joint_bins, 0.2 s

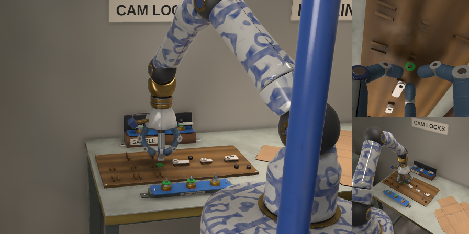R joints -6 46 -10 92 11 43 21, 573 -6 28, 0 0 -100, 87 -50 0, 26, tips 0 -21 133, 18 11 133, -19 10 133. Torso joints 533. Base. Camera -553 733 621, 77 -54 -33, -56 -83 3

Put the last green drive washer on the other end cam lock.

128 130 128 128 128 127 128 47 128 128 128 128 128 128 128 128 128 128 128 128 128
